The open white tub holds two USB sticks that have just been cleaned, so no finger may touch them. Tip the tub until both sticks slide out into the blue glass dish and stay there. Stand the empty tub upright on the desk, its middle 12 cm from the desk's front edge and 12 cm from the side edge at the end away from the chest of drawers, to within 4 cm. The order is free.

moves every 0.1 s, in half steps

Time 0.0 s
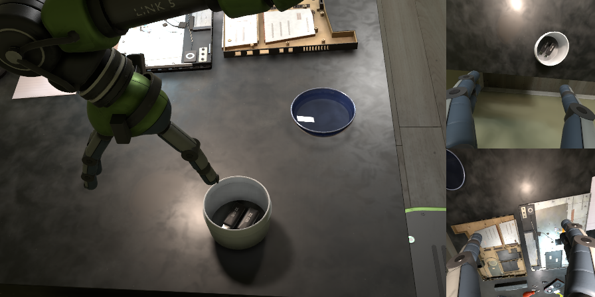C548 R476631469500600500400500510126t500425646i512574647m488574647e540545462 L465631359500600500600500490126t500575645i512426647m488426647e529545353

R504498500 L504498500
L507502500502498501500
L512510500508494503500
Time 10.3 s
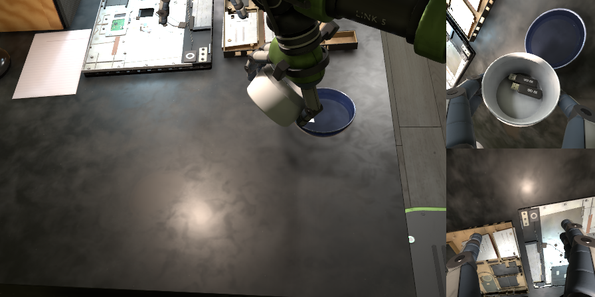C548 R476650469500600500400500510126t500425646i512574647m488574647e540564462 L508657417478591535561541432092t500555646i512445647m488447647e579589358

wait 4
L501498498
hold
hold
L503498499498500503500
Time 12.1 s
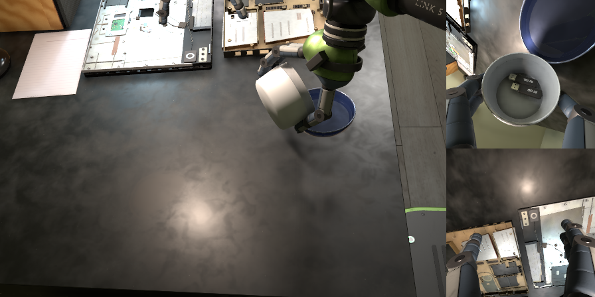C548 R476650469500600500400500510126t500425646i512574647m488574647e539563462 L511659418440578517542549423092t500555646i512445647m488447647e589591354

L521504508484500537500
L519502507486500534500
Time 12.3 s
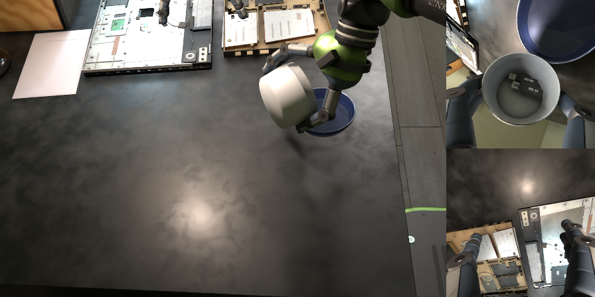C548 R476650469500600500400500510126t500425646i512574647m488574647e539563462 L513659419432572514536549421092t500555646i512445647m488447647e590591354

L517504506487500529500
L516502505488500528500
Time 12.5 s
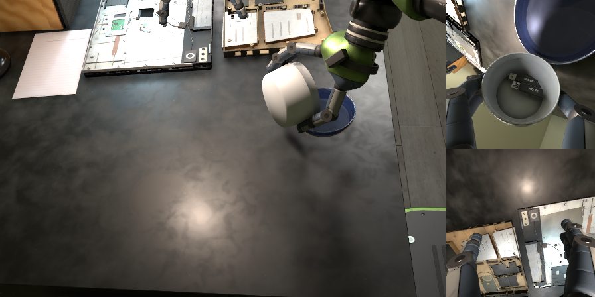C548 R476650469500600500400500510126t500425646i512574647m488574647e539563462 L514659419426566511532549419092t500555646i512445647m488447647e590591354

L516502505488500528500
L516500505489500526500
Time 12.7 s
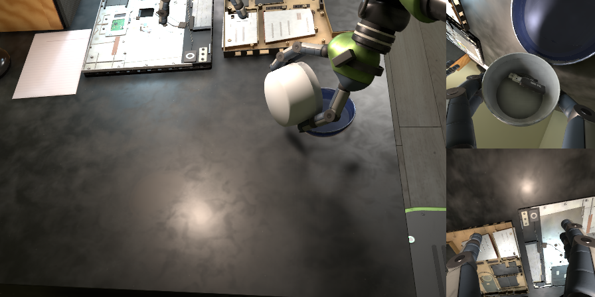C548 R476650469500600500400500510126t500425646i512574647m488574647e539563462 L515659420421561509529549418092t500555646i512445647m488447647e590591355

L516502505489500526500
L515502507489500526500
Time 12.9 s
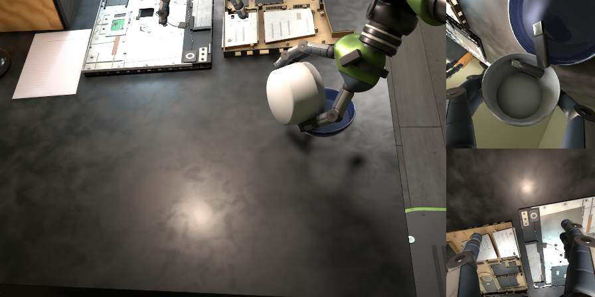C548 R476650469500600500400500510126t500425646i512574647m488574647e539563462 L516660420417556507525548416092t500555646i512445647m488447647e590590357

L516502505489500526500
L516502505489500526500
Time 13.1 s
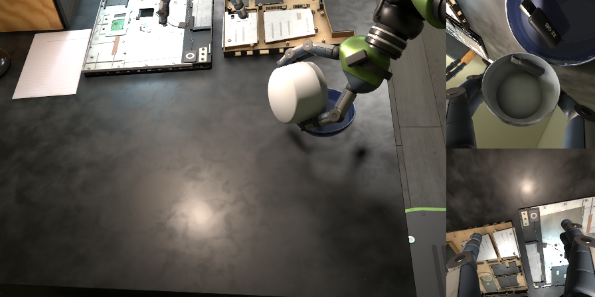C548 R476650469500600500400500510126t500425646i512574647m488574647e539563462 L517660421413550505522547415092t500555646i512445647m488447647e590590358

L516502505489500526500
L516502505490500524500
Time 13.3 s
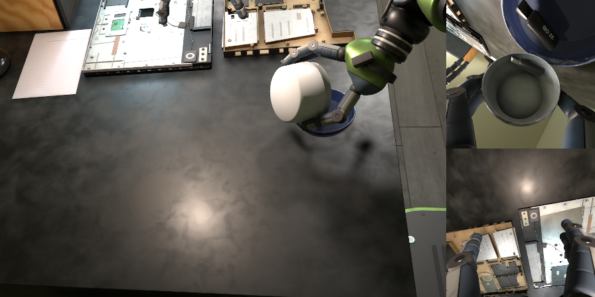C548 R476650469500600500400500510126t500425646i512574647m488574647e539563462 L518660421410543504518546413092t500555646i512445647m488447647e590590361

L514500504490500524500
L512500503491500518500
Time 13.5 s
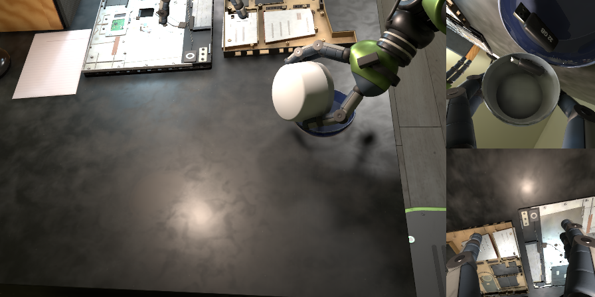C548 R476650469500600500400500510126t500425646i512574647m488574647e539563462 L519660421407537503515544412092t500555646i512445647m488447647e590589363

L510500504493500515500
hold
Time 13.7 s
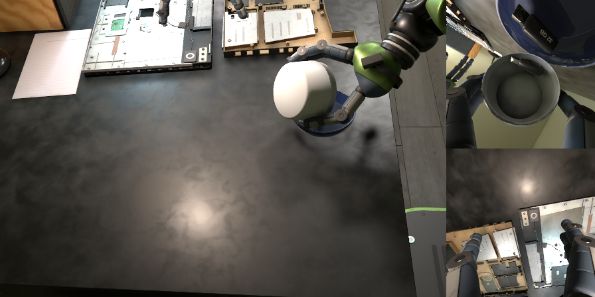C548 R476650469500600500400500510126t500425646i512574647m488574647e539563462 L519660422406533502513543411092t500555646i512445647m488447647e590589365

hold
hold
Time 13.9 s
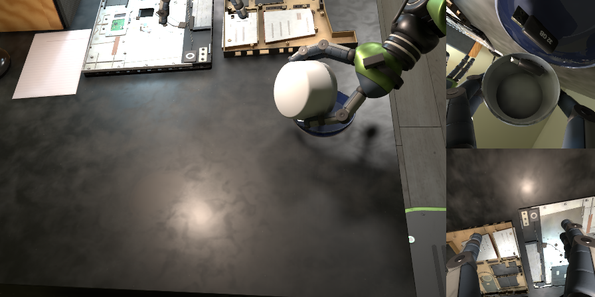C548 R476650469500600500400500510126t500425646i512574647m488574647e539563462 L520660422405531502513543410092t500555646i512445647m488447647e589589366

hold
L504498498499500502500
L506500499497500505500
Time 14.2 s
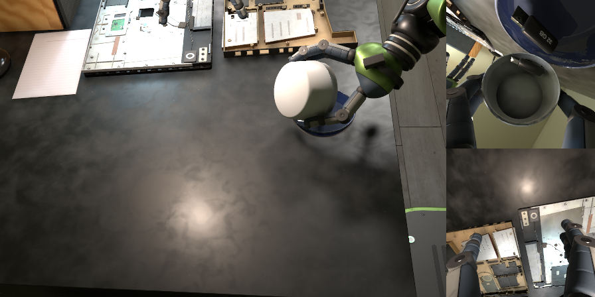C548 R476650469500600500400500510126t500425646i512574647m488574647e539563463 L520660422405531502513543410092t500555646i512445647m488447647e589589366

L507500500494500510500
L510500504492500516500
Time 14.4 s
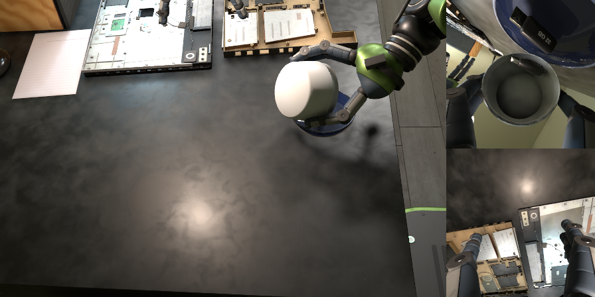C548 R476650469500600500400500510126t500425646i512574647m488574647e539563462 L520660422404529501512542410092t500555646i512445647m488447647e589589368

L511498505490500520500
L513494506491500523500
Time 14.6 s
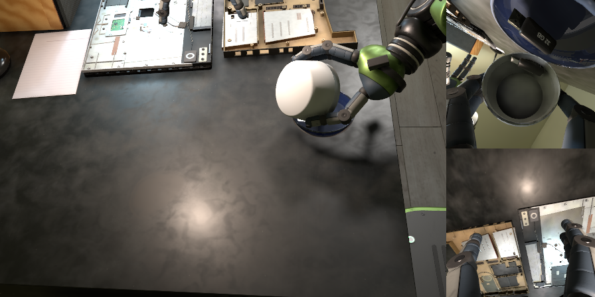C548 R476650469500600500400500510126t500425646i512574647m488574647e539563462 L521660422403525500510540409092t500555646i512445647m488447647e589588371

L514488504491500523500
L512482503492500521500
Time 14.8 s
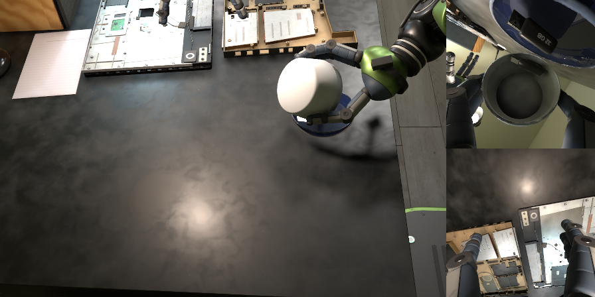C548 R476650469500600500400500510126t500425646i512574647m488574647e539563462 L522659423402518500507538408092t500555646i512445647m488447647e589587375

L511482502492500516500
L509486501494500513500
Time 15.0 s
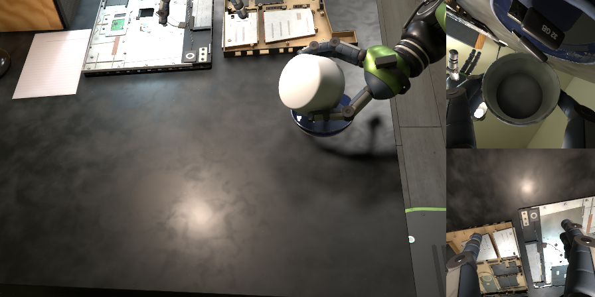C548 R476650469500600500400500510126t500425646i512574647m488574647e539563462 L522658423401513500505536407092t500555646i512445647m488447647e589586377

hold
hold
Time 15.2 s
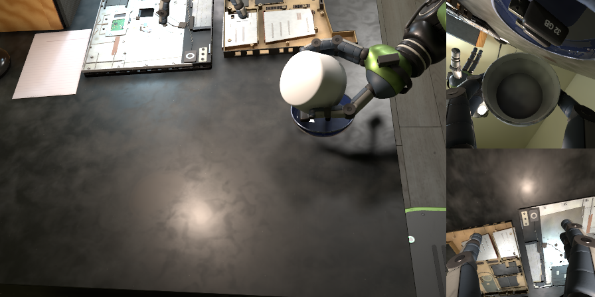C548 R476650469500600500400500510126t500425646i512574647m488574647e539563462 L523657423401510499504535406092t500555646i512445647m488447647e589585379

hold
hold
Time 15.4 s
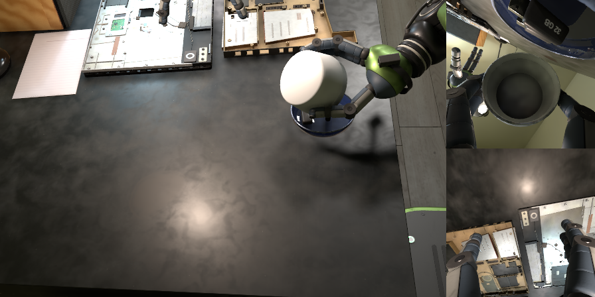C548 R476650469500600500400500510126t500425646i512574647m488574647e539563462 L523657423400510499504535406092t500555646i512445647m488447647e589585379

L493490496498502499500
L485482491493504496500
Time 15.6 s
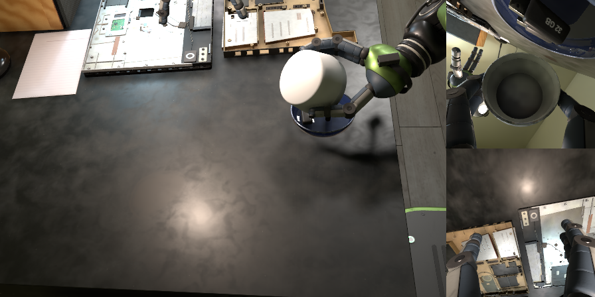C548 R476650469500600500400500510126t500425646i512574647m488574647e539563462 L522656423401510500504534406092t500555646i512445647m488447647e589585379

L478476486483508489500
L478472482471514482500
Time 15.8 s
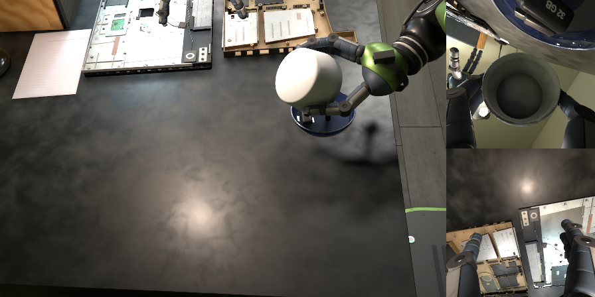C548 R476650469500600500400500510126t500425646i512574647m488574647e539563463 L520655422401513501503530405092t500555646i512445647m488447647e589587374

L483476478461520476500
L489478472451524472500
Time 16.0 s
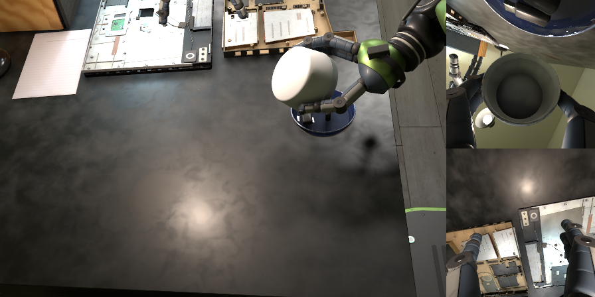C548 R476650469500600500400500510126t500425646i512574647m488574647e539563463 L519653421402521505499519402092t500555646i512445647m488447647e590588368

L494484468448526470500
L498488466445526468500
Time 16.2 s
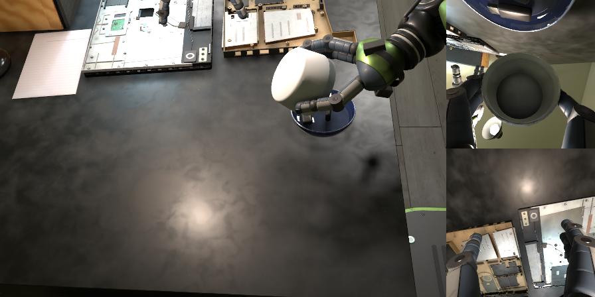C548 R476650469500600500400500510126t500425646i512574647m488574647e539563463 L518652419405530508493505400092t500555646i512445647m488447647e591590361

L499492464446528466500
L501494461446528466500
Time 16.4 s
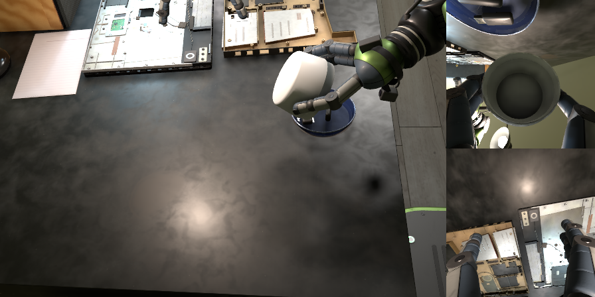C548 R476650469500600500400500510126t500425646i512574647m488574647e539563463 L518652416409540510485491401092t500555646i512445647m488447647e592591355

L503496457446528466500
L503496453445528468500
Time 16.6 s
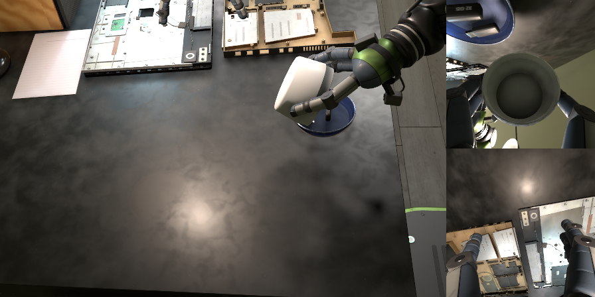C548 R476650469500600500400500510126t500425646i512574647m488574647e539563463 L518652413414550510476479405092t500555646i512445647m488447647e594591350

L504500451445528468500
L507502448445526468500
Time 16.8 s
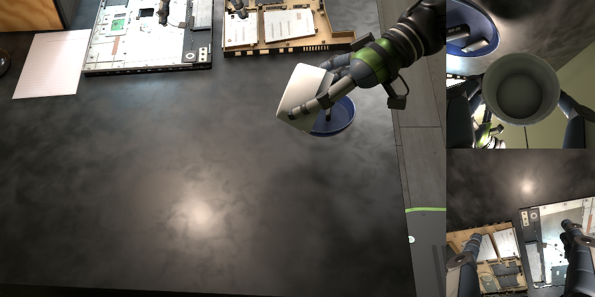C548 R476650469500600500400500510126t500425646i512574647m488574647e539563463 L519652409420559508467467412092t500555646i512445647m488447647e595591345

L508504446445526468500
L509504444446526466500
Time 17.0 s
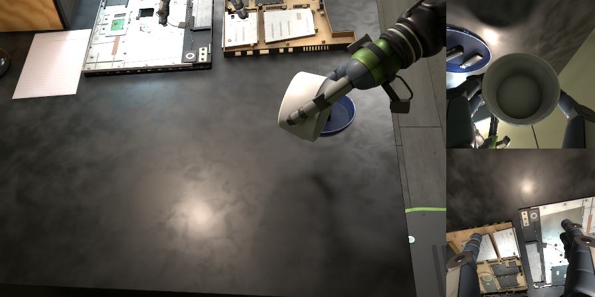C548 R476650469500600500400500510126t500425646i512574647m488574647e539563463 L519652404426567504457458420092t500555646i512445647m488447647e596591342

L507504443446528466500
L507506443446528466500
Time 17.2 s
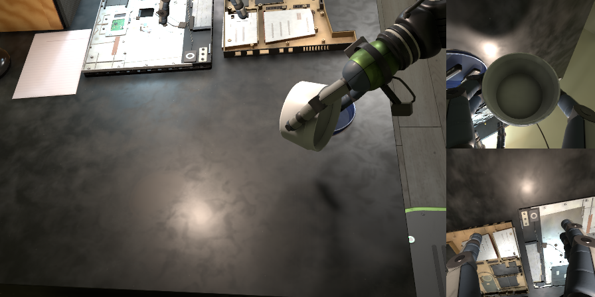C548 R476650469500600500400500510126t500425646i512574647m488574647e539563463 L520653400433574499447451430092t500555646i512445647m488447647e598591339

L507508443445528468500
L507508443445526468500
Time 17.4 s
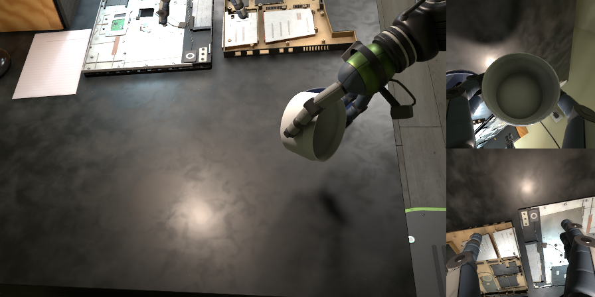C548 R476650469500600500400500510126t500425646i512574647m488574647e539563463 L520654395440579492438447443092t500555646i512445647m488447647e599591336

L507510443445526468500
L507510443446526466500
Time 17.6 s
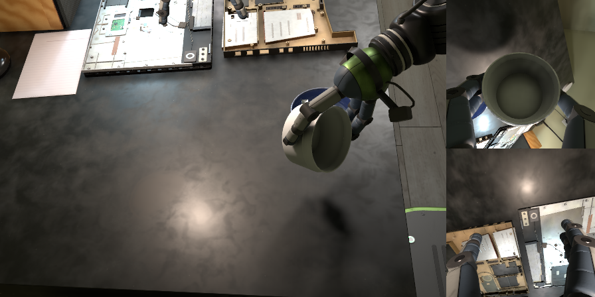C548 R476650469500600500400500510126t500425646i512574647m488574647e539563463 L521655391446583484429445456092t500555646i512445647m488447647e600590335

L506512445446528466500
L505512447446528466500
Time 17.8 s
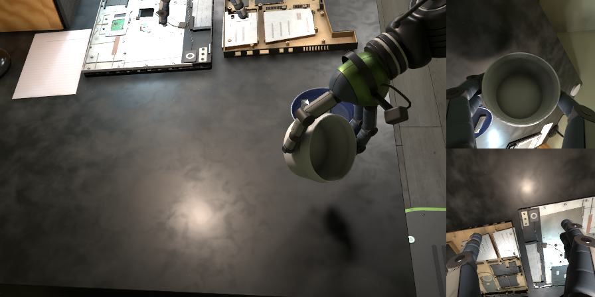C548 R476650469500600500400500510126t500425646i512574647m488574647e539563463 L521656386453585475421447469092t500555646i512445647m488447647e601590334

L504514448446528466500
L503516450446528466500
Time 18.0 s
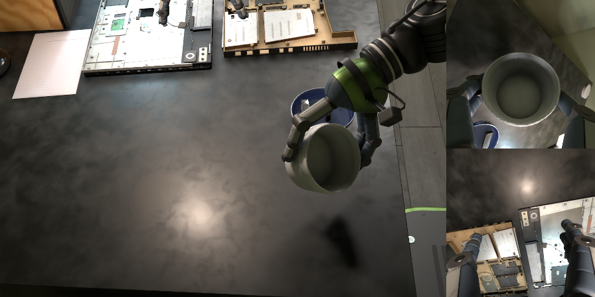C548 R476650469500600500400500510126t500425646i512574647m488574647e539563463 L522657382458584466414451483092t500555646i512445647m488447647e602590334

L503516453446526466500
L501518456446526466500
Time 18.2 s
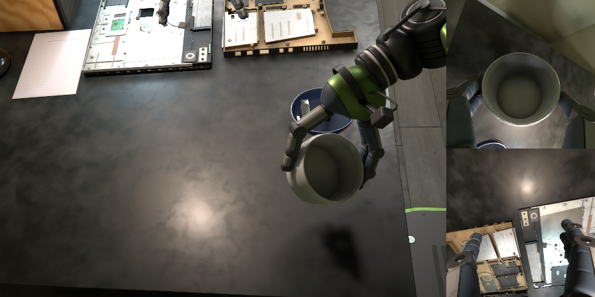C548 R476650469500600500400500510126t500425646i512574647m488574647e539563463 L522659378463582456409458497092t500555646i512445647m488447647e602590334

L501518461446526466500
L500520465446528466500
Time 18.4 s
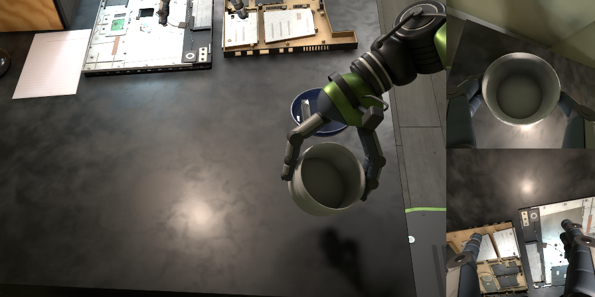C548 R476650469500600500400500510126t500425646i512574647m488574647e539563462 L522660374467578447406467509092t500555646i512445647m488447647e602590336

L499522471446528466500
L501524475446528466500
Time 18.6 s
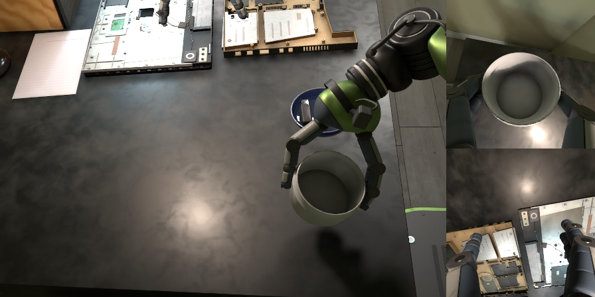C548 R476650469500600500400500510126t500425646i512574647m488574647e539563462 L522662372470572438405478521092t500555646i512445647m488447647e601591337

L502530482447526467500
L501536487452524471500
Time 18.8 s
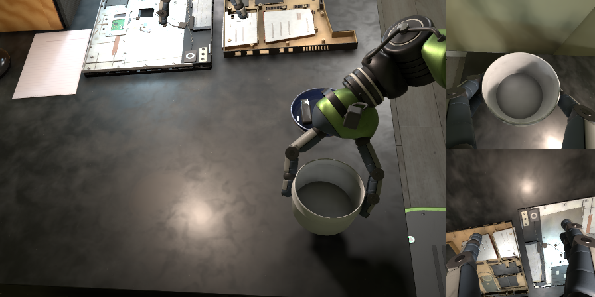C548 R476650469500600500400500510126t500425646i512574647m488574647e539563462 L522664370471565430405491530092t500555646i512445647m488447647e599591340

L503544492468516480500
L502546497483510489500
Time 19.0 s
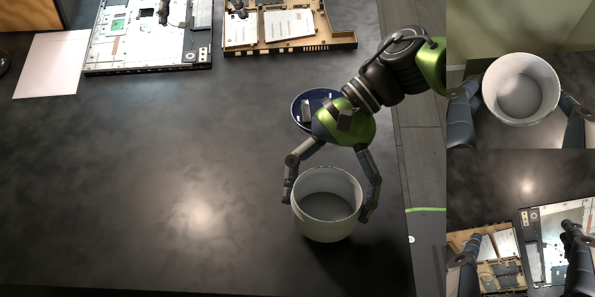C548 R476650469500600500400500510126t500425646i512574647m488574647e539563462 L522668369472559425406499535092t500555646i512445647m488447647e597591343

L501538498
L501526498
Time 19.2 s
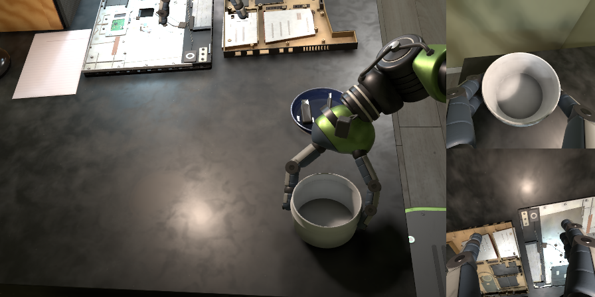C548 R476650469500600500400500510126t500425646i512574647m488574647e539563462 L522671369471559424407501536092t500555646i512445647m488447647e596591345

L501512498500500500500
hold
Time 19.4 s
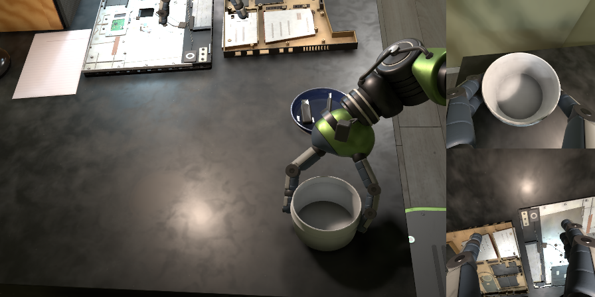C548 R476650469500600500400500510126t500425646i512574647m488574647e539563462 L522672369471559424407501536092t500555646i512445647m488447646e595591346

L502500501
hold
Li500508500m500506501
hold
Lt500495500i500504500m500503500
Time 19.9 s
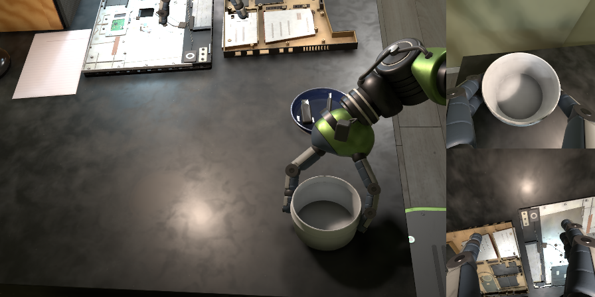C548 R476650469500600500400500510126t500425646i512574647m488574647e539563462 L522672369471559424407501536092t500555646i512445647m488446647e595591346

Lt500501500i500500501m500500499
Lt500502500i500499500m500499500
Lt500503500i500497500m500497500
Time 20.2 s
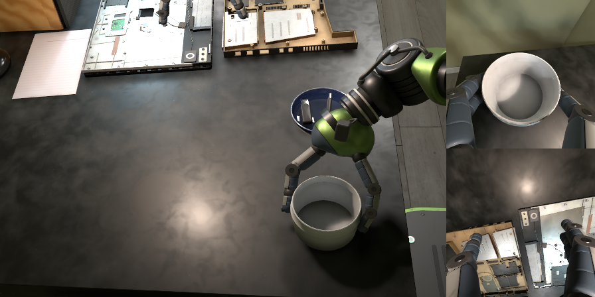C548 R476650469500600500400500510126t500425646i512574647m488574647e539563462 L522672369471559424407501536095t500557646i512444647m488445646e595591346

Lt500504500i500496500m500496500
Lt500508500i500492500m500491500
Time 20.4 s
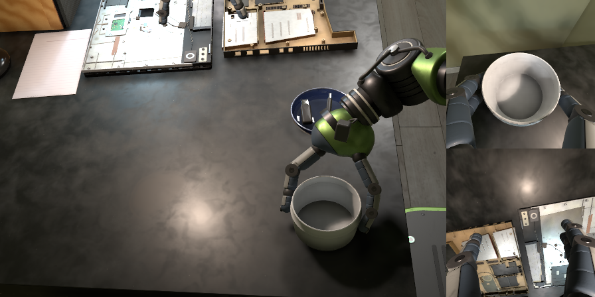C548 R476650469500600500400500510126t500425646i512574647m488574647e539563463 L522672369471559424407501536100t500559646i512441647m488443646e595591346

Li500494500
hold
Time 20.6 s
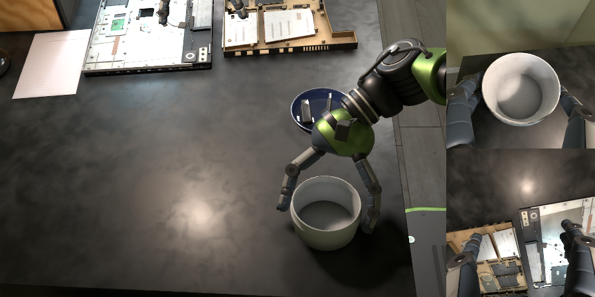C548 R476650469500600500400500510126t500425646i512574647m488574647e539563463 L522672369471559424407501536111t500565646i512437647m488437646e595591346

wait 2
L503496502t500508500i500491500m500491500
L505490508t500510500i500489500m500490500
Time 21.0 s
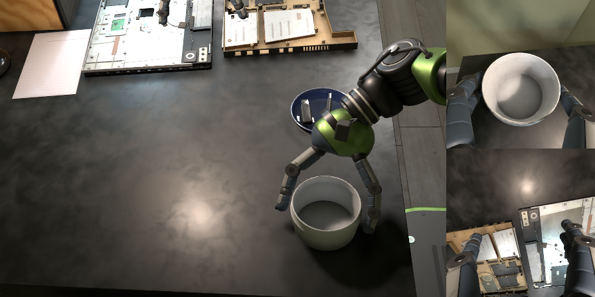C548 R476650469500600500400500510126t500425646i512574647m488574647e539563463 L522672369471559424407501536115t500567646i512435647m488434646e595591346

L508478517m500492500
L514462530
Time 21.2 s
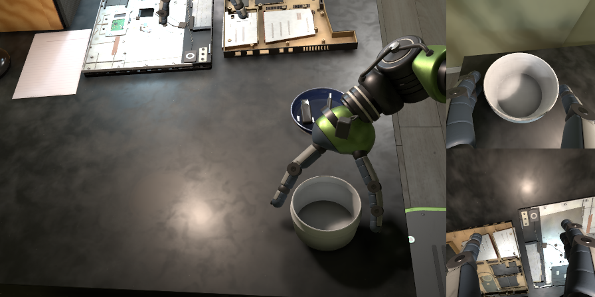C548 R476650469500600500400500510126t500425646i512574647m488574647e539563463 L522671370471559424407501536126t500574646i512426647m488427646e595591346

L518444544
L524430557
